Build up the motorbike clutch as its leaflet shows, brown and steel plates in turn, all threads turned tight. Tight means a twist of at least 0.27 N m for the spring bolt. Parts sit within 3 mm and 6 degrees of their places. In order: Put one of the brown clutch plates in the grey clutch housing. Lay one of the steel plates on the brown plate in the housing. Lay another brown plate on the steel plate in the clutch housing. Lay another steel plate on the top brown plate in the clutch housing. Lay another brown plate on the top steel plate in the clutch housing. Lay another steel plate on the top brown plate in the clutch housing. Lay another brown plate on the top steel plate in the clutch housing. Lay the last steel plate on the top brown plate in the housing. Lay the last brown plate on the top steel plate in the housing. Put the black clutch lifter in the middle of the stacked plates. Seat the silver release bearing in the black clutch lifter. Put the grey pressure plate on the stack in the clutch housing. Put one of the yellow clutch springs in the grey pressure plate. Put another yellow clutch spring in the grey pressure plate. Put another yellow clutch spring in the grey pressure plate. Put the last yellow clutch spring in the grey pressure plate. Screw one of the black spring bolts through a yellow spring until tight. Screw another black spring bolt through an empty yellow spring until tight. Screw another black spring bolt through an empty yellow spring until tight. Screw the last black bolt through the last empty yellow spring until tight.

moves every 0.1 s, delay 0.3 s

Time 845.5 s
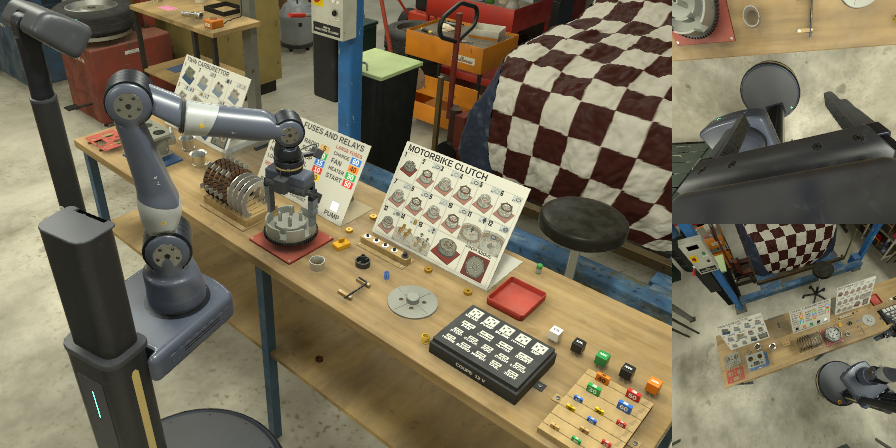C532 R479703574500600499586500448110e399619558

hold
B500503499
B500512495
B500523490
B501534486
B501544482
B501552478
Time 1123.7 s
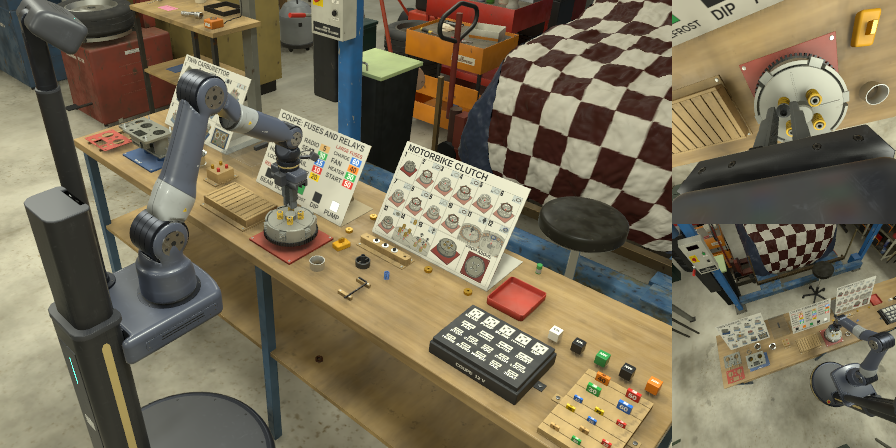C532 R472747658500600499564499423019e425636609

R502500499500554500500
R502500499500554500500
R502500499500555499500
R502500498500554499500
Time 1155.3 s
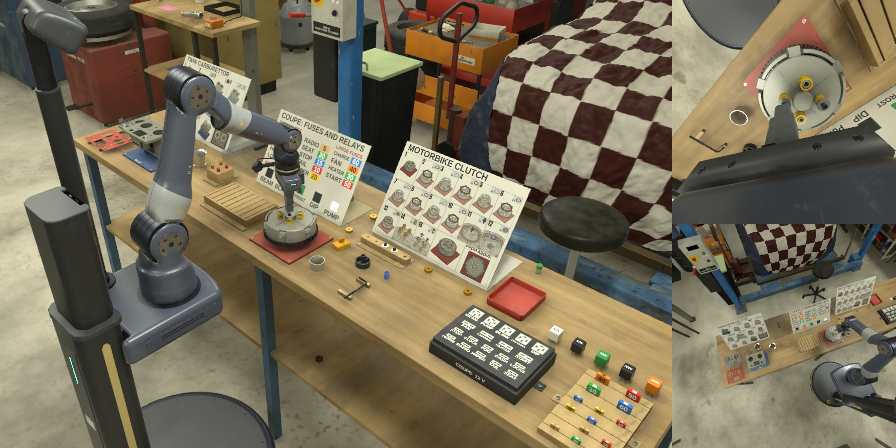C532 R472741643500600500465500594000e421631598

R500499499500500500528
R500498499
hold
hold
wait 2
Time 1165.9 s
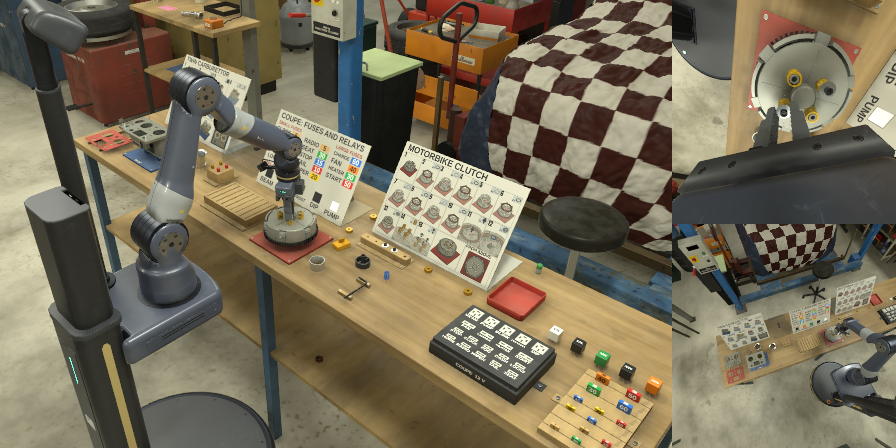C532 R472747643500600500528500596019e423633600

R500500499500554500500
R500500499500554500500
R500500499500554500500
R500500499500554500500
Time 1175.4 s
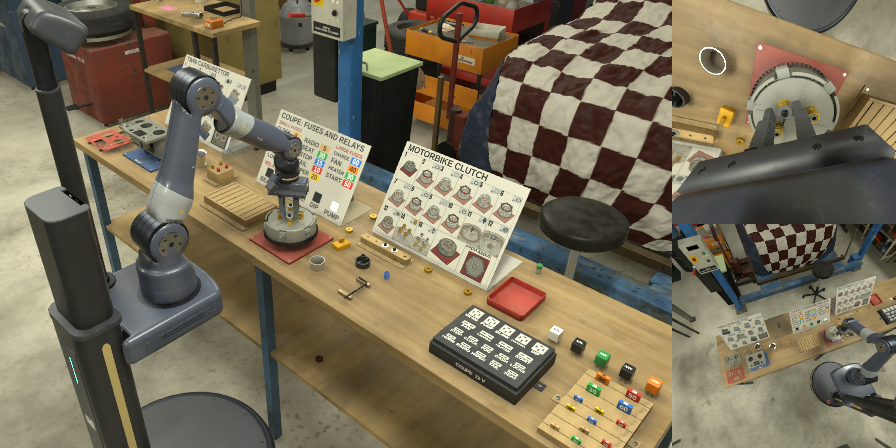C532 R472747642500600500400500508027e423633600

R500499500500447500500
R500499500501446500500
R500500499501446500500
R500500499500446499500
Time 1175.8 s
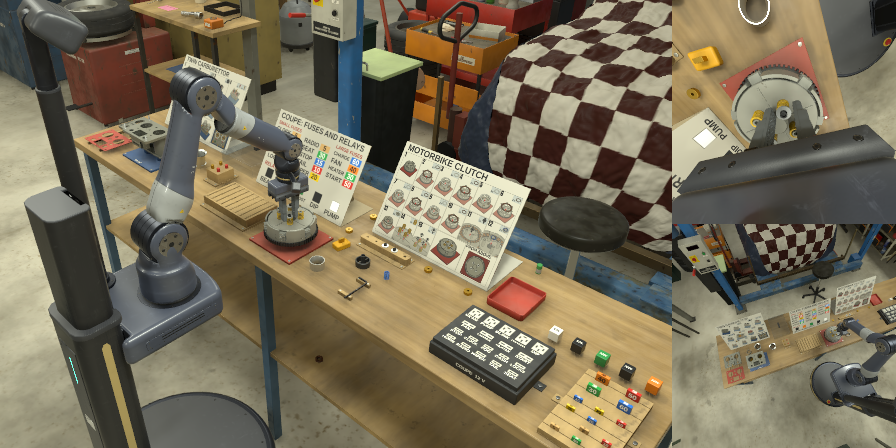C532 R472747642500600499427499432027e423633601

R500500499500446499500
R499499499500447500500
R499499499500446500500
R500500500500446500500
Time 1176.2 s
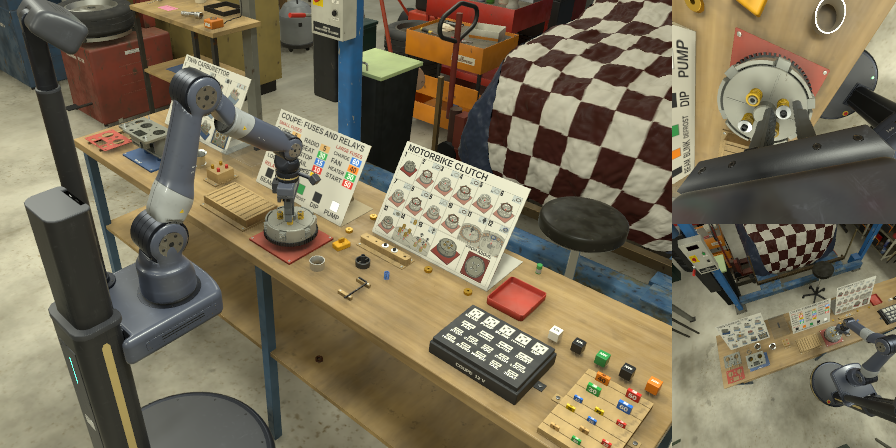C532 R472747642500600500501500400027e423633601

R500500500500446500500
R500500499500447500500
R500499499500446500500
R500499499500446500500
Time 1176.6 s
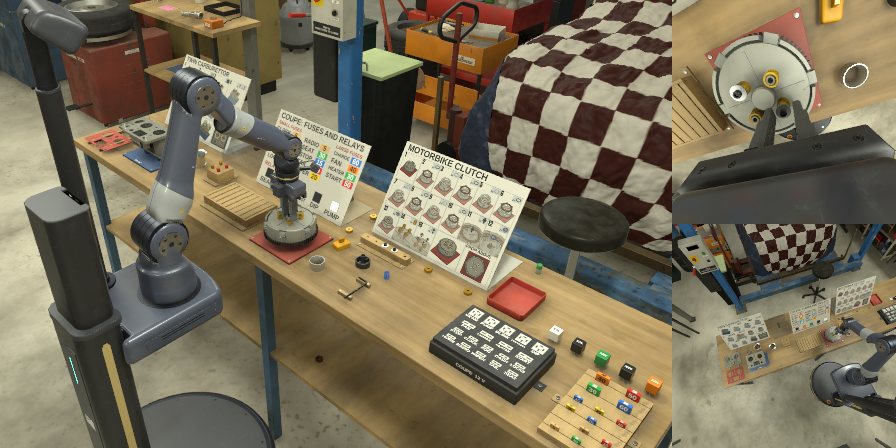C532 R472747642500600500575500433027e423633601

R500500500500447500500
R500500500501446500500
R500499499501445499500
R500499499500446499500
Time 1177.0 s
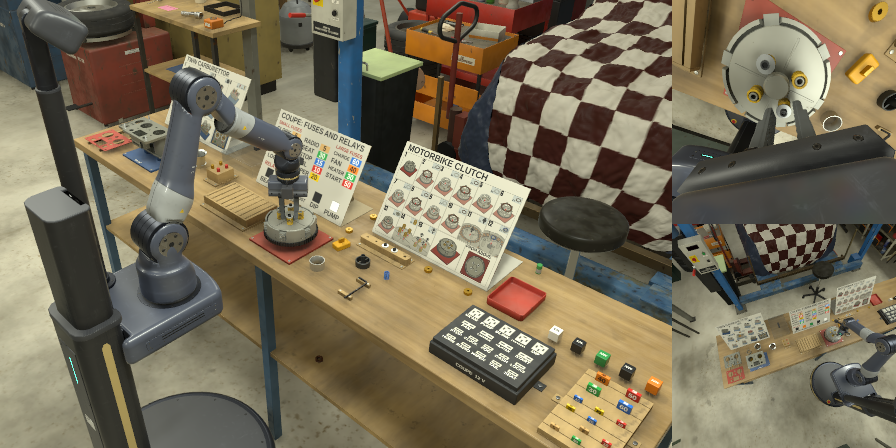C532 R472747642500600499600500509027e423633601

R499500499500446500500
R500500499500446500500
R500499499500446500500
R500499500500445500500
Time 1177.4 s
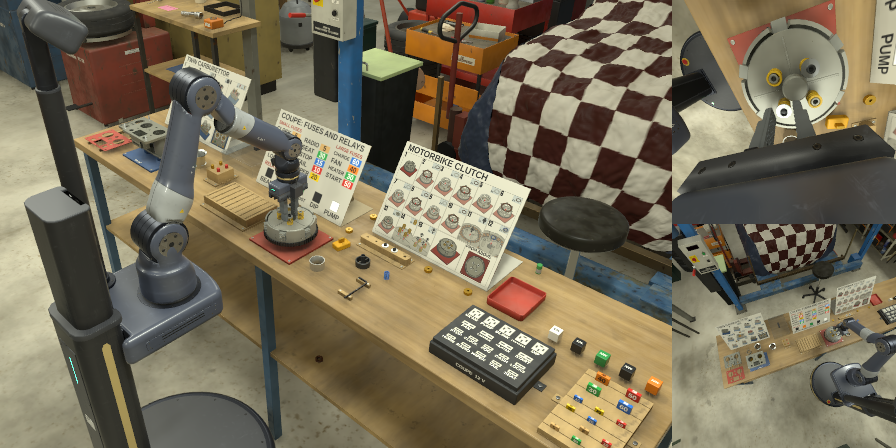C532 R472747642500600500561500579027e423633601

R500500500501449500473
R500500499501468500500
R500499499500488499500
hold
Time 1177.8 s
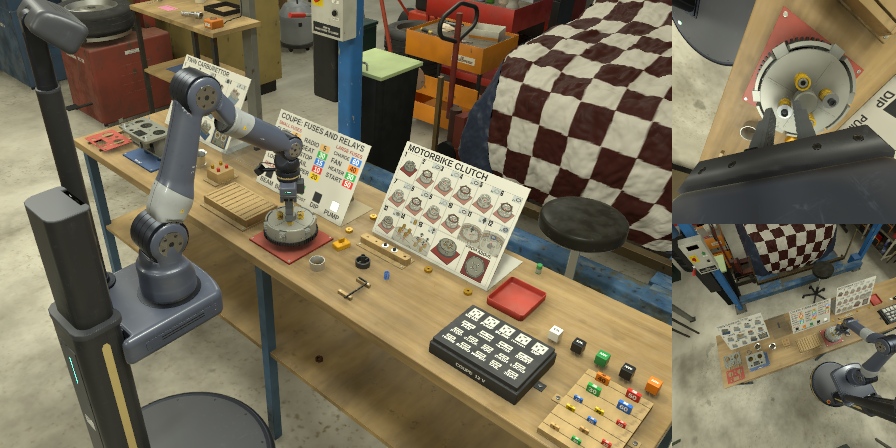C532 R472747642500600499493501600027e423633601

R500499499500500500500
hold
hold
hold
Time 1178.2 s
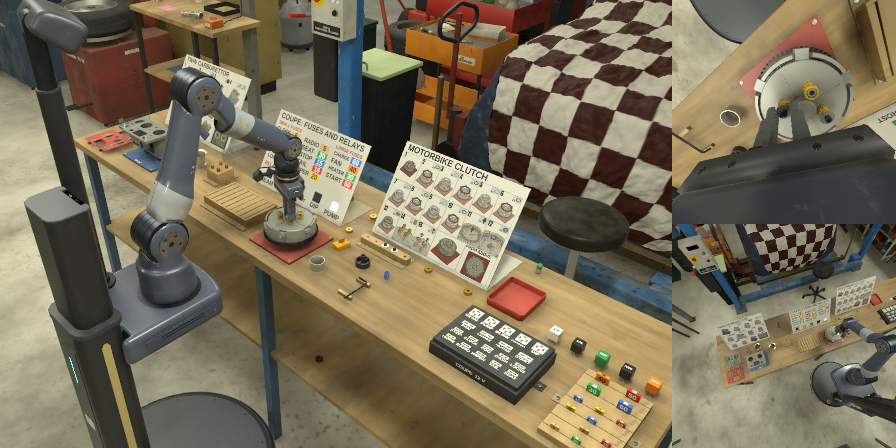C532 R472747643500600499454501589020e423633601

hold
R500499499500523500500
R500499499500546500500
R500499499500554500500
R500499499500554500500
R500500499500554500500
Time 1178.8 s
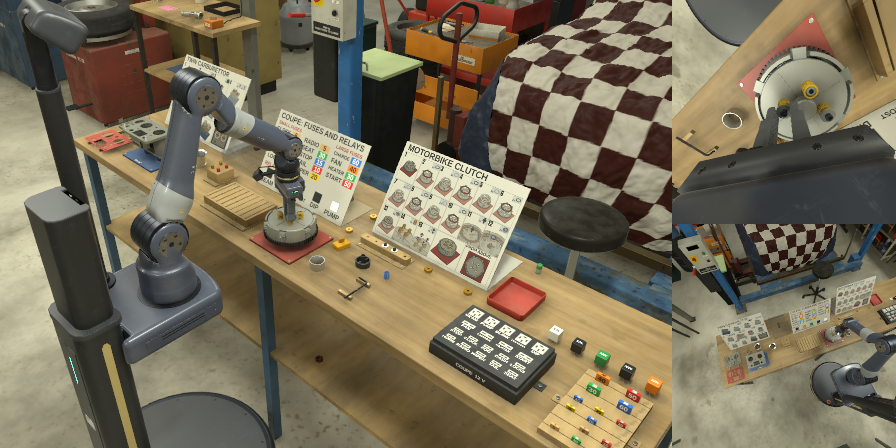C532 R472747643500600500467500594020e423633601

R500500499500554501500
R500500499500554501500
R500500499500553500500
R500500499499554500500
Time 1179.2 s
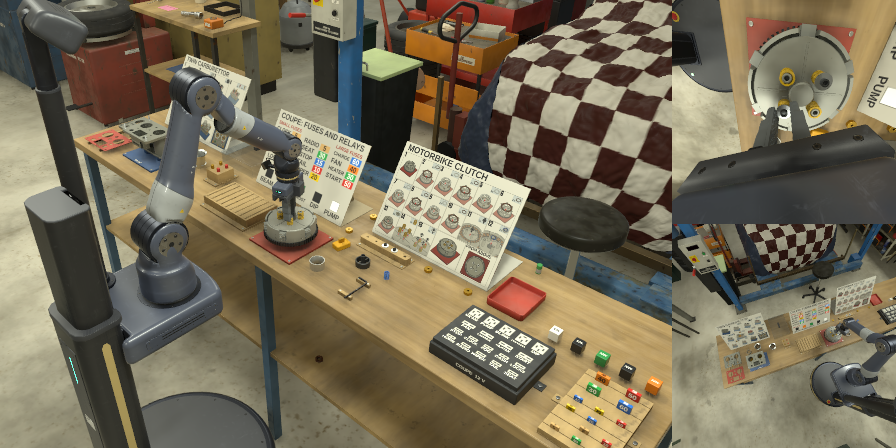C532 R472747643500600500538500592020e423633601

R500500499500554501500
R500500499500554501500
R500500499500554500500
R500500499500554500500
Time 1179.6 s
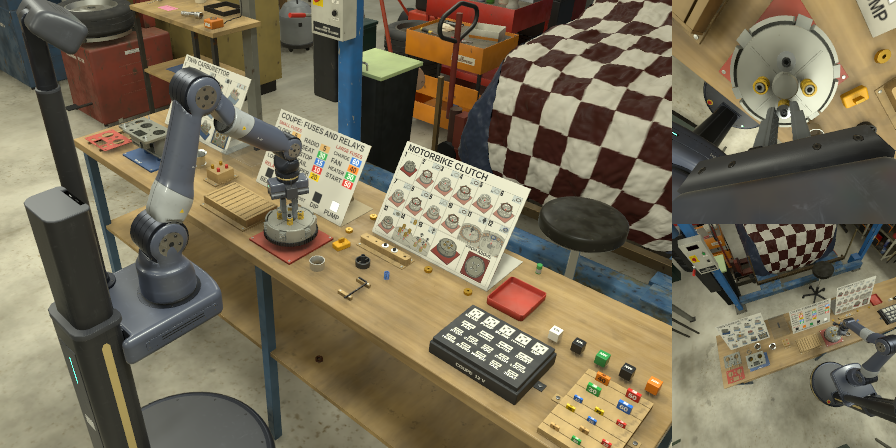C532 R472747643500600500597500525020e423633601

R500500499500554501500
R500500499500554501500
R500500499500555500500
R500500499500554500500
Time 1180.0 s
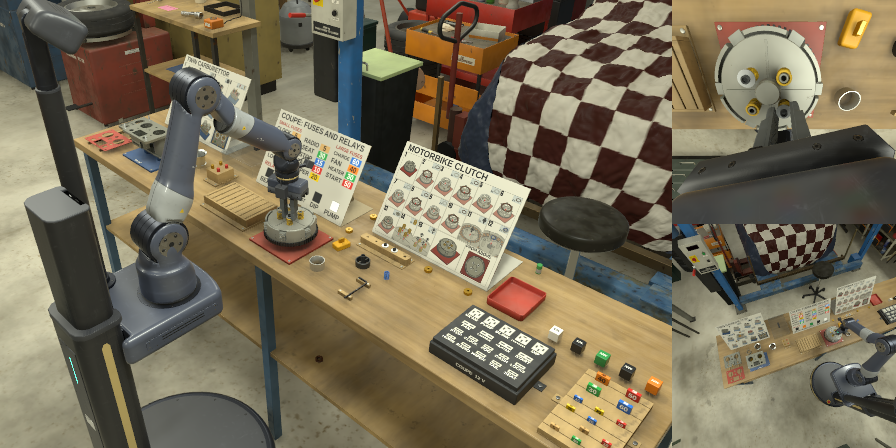C532 R472747643500600500584499445020e423633601

R500500499500553500500
R500500499500554500500
R500500499500554500500
R500500499500554500500
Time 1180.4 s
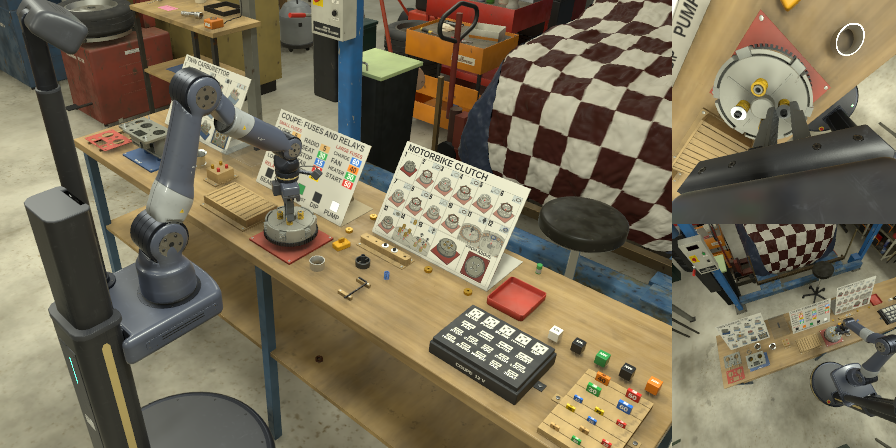C532 R472747643500600499517499401020e423633601

R500500499500555500500
R500500499500554500500
R500500498500554500500
R500500498500554500500
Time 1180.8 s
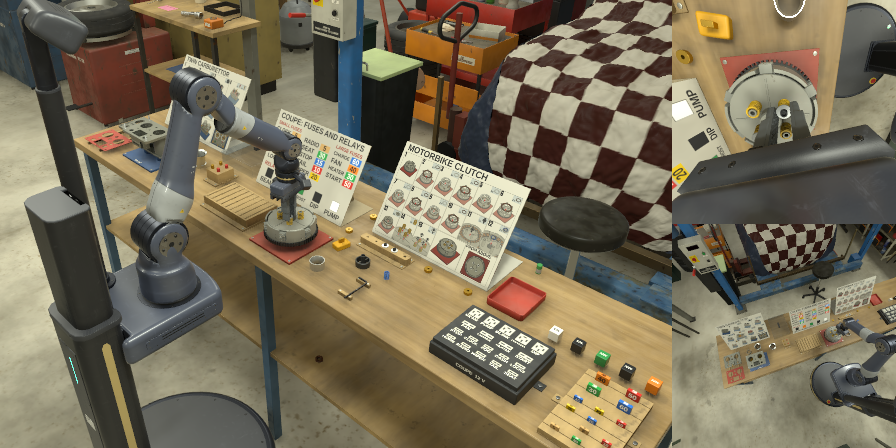C532 R472747643500600499447499415020e423633601

R500500498500554500500
R500500498500553500500
R500500498500550500510
R500500498500533500507
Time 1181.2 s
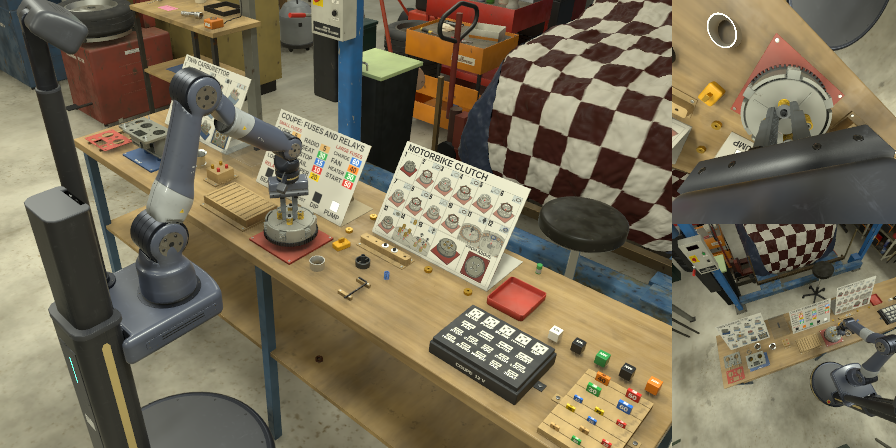C532 R472747643500600500400500492020e423633601

R500500499500509500500
R500499500500480500500
R500499499500458500500
R500500499500449500500
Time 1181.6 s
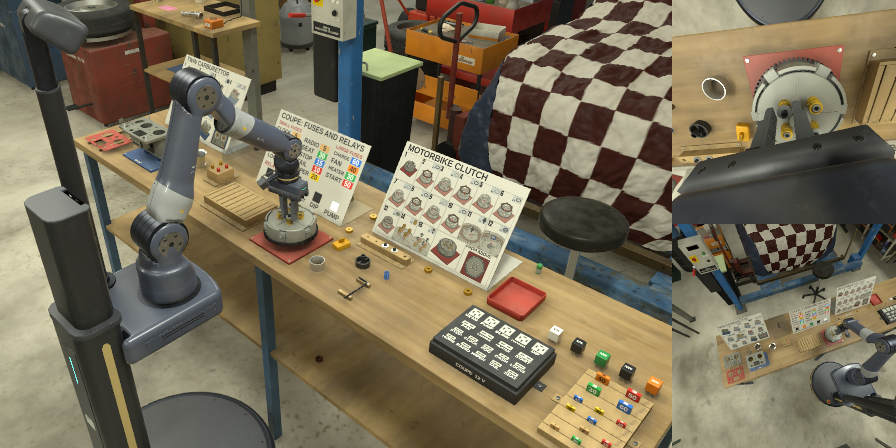C532 R472748642500600500418500557027e423633601

R499500499500448500500
R499499500500448500500
R500499500500448500500
R500500499500448500500
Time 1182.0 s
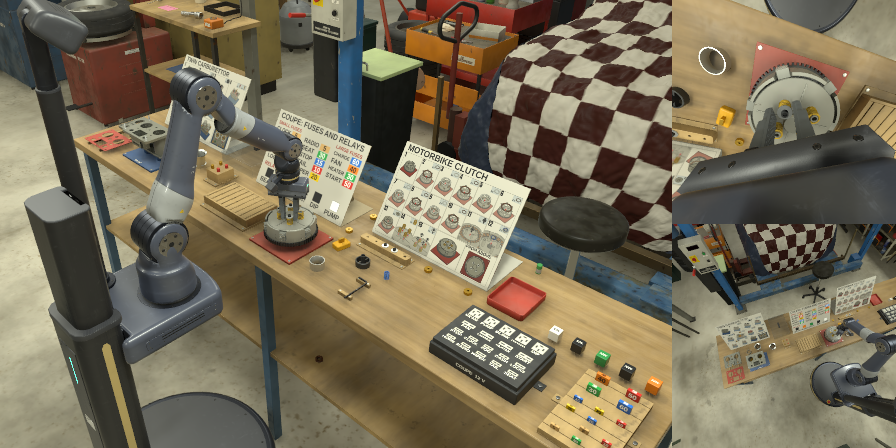C532 R472748642500600500400500509027e424633601

R500500499501448500500
R500499499501447500500
R500499499500447500500
R500499499500448500500
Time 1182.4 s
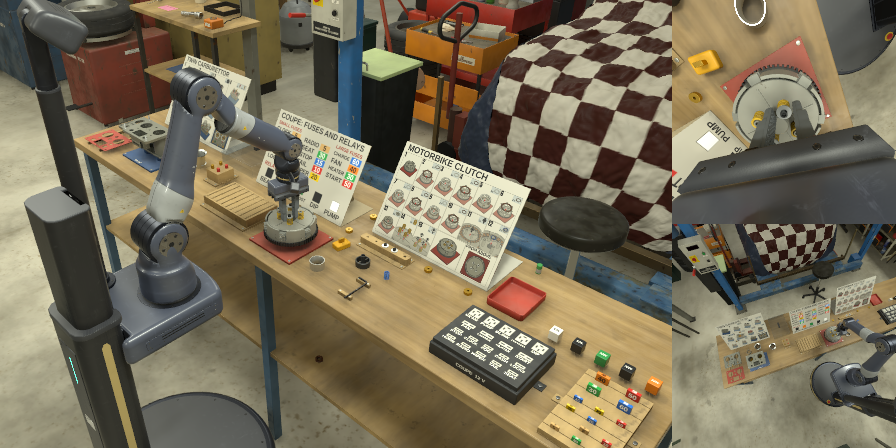C532 R472748642500600499424499435027e424633601

R500500500500447500500
R500500500500448499500
R500499499500447499500
R500499499500448500500
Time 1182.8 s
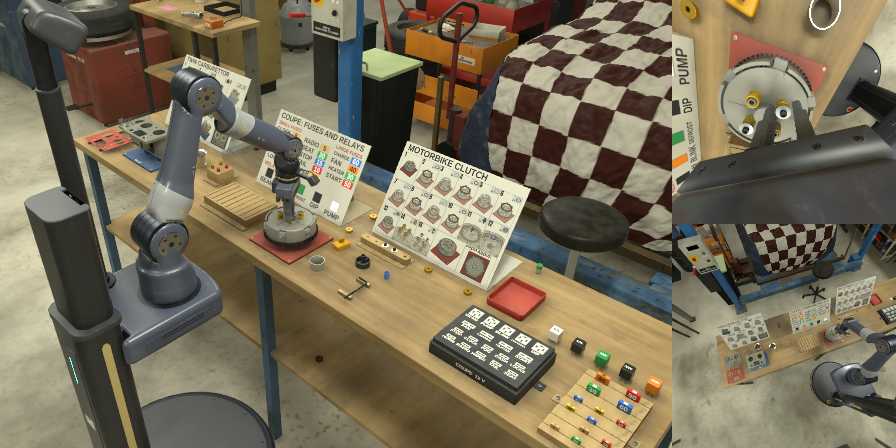C532 R472747642500600499494499400027e424633601

R500500499500448500500
R500500500500448500500
R499499499500447500500
R499499499500447500500
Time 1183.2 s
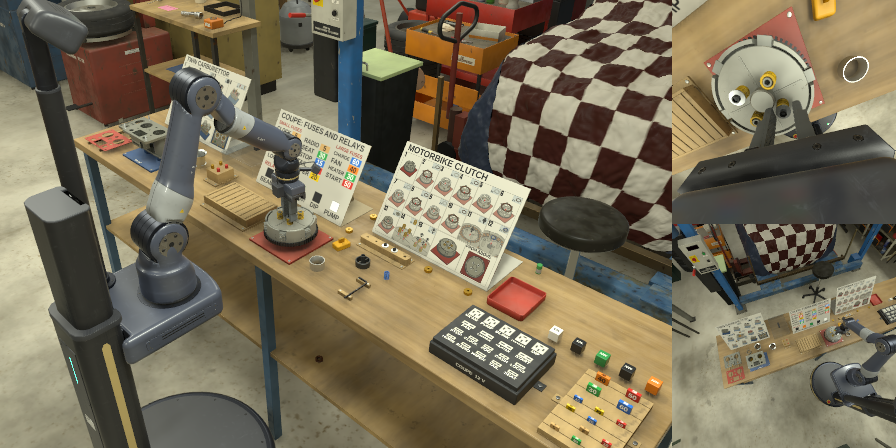C532 R472747642500600499568499426027e423633601

R500500499500448500500
R500500500500448500500
R500500500500451500474
R500499499500469500500
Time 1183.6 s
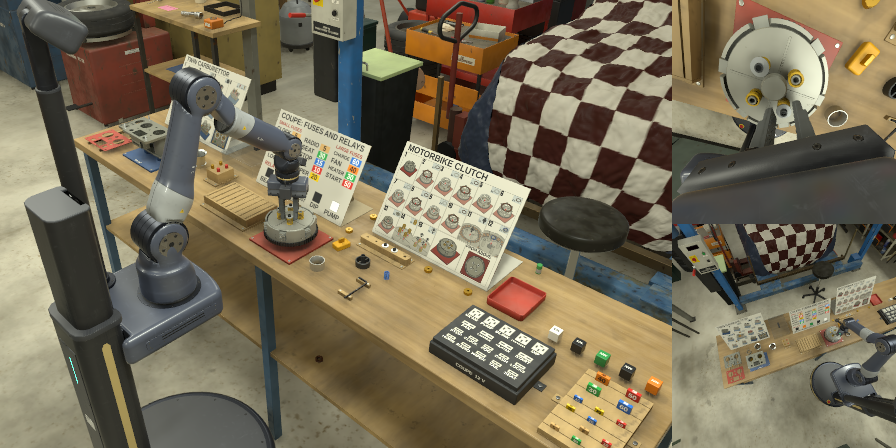C532 R472747642500600499600500497027e423633601

R500499499500488500500
hold
hold
hold
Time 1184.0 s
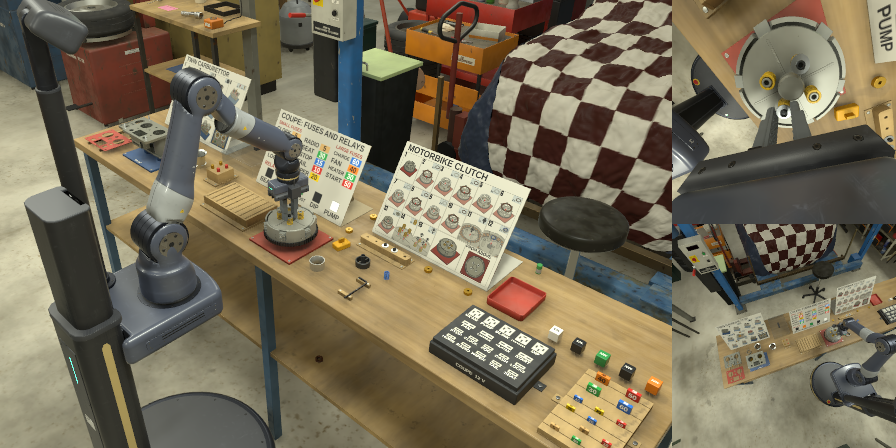C532 R472747643500600499581501559020e424633601

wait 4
R500499498500521500500
R500499498500543500500
R500499499500550500500
R500499499500550500500
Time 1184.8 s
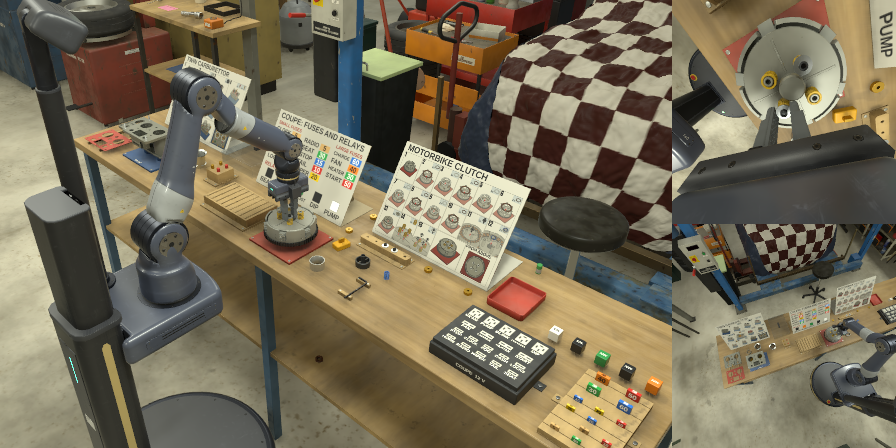C532 R472747643500600499579501561020e424633601

R500499499500550500500
R500499499500551500500
R500499499500550500500
R500499498500550500500
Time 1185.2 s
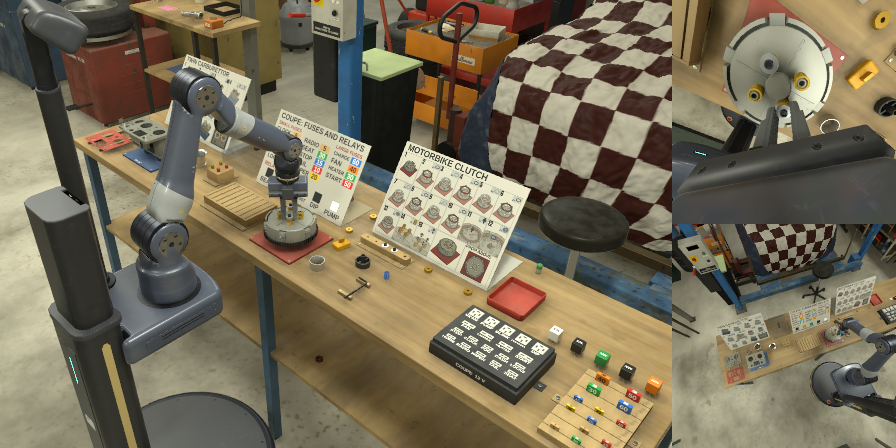C532 R472747643500600499600500496020e423633601

R500499498500551500500
R500499498500550500500
R500499498500550500500
R500499498500548501500
